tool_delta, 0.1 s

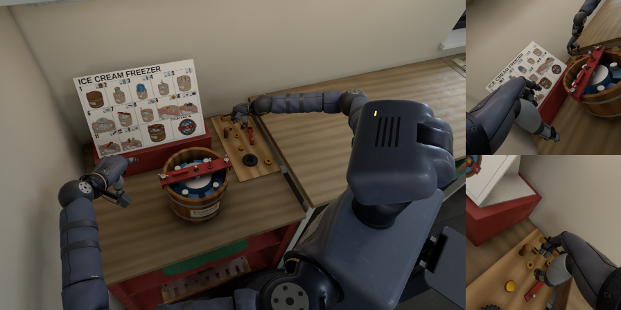R 85 946 928, -3 100 2, -58 -4 81, 31, tips 15 24 124, 24 71 125, 6 70 125, -10 40 66, -21 39 59. L -266 766 511, 8 94 33, -23 34 -91, 68, tips 15 10 123, 15 -103 124, 6 -43 75, -10 -41 66, -22 -40 59. Base. Camera 1063, 5 78 62, 100 -6 0

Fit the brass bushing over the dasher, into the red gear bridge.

R490517524503499508501t500499500i500501500m500500500r500500500l500500500 L500500500500500500499t500499500m500501501r500500500l500500499
